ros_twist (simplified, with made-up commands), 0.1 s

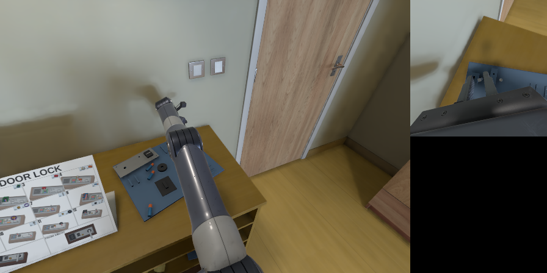R 783 -244 92, 24 -40 -89, -86 -51 0, 24. Base. Camera 14 106 734, 64 -43 -64, -55 -83 0

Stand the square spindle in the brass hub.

twist: {linear: {x: 0.002, y: 0.000, z: -0.007}, angular: {x: 0.00, y: 0.00, z: 0.00}}
gripper: {position: 0.024}
cmd_vel: {linear: {x: 0.000, y: 0.000}, angular: {z: 0.00}}
